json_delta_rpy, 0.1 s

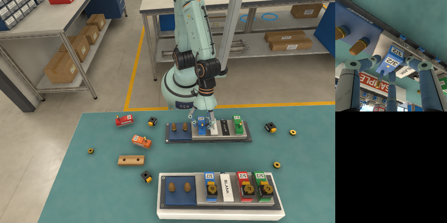R 342 63 63, 33 -4 -94, 1 100 -3, 41, tips 0 -34 147, 21 15 144, -21 15 145. Base. Camera 857 -22 758, -65 -8 -76, -3 100 -8

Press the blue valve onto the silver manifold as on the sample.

{"arm": {"position": {"x": -0.1, "y": -0.9, "z": 7.9}, "grip": 0.33, "index": {"index_x": 1.5, "index_y": 0.2, "index_z": 1.0}}}
